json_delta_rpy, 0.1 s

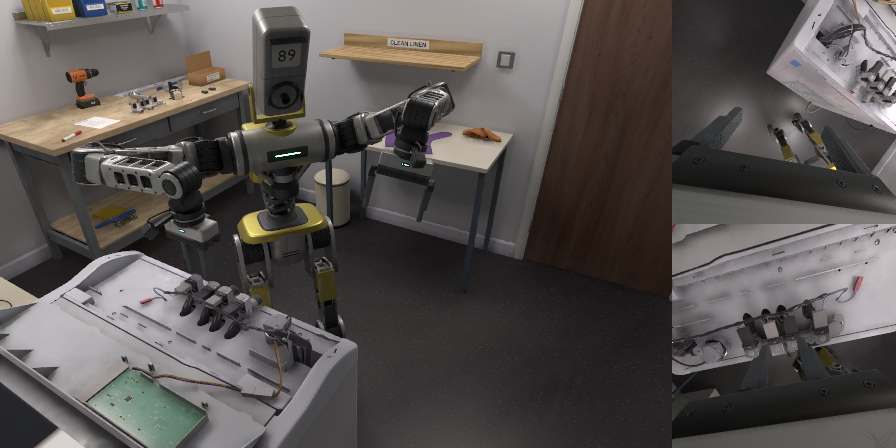R 418 -295 142, 0 0 -100, -79 -61 0, 36. L 503 127 238, 7 -28 -96, -53 -82 20, 110. Base. Camera 1273 -297 726, -80 30 -52, 36 93 -2

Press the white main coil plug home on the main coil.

{}
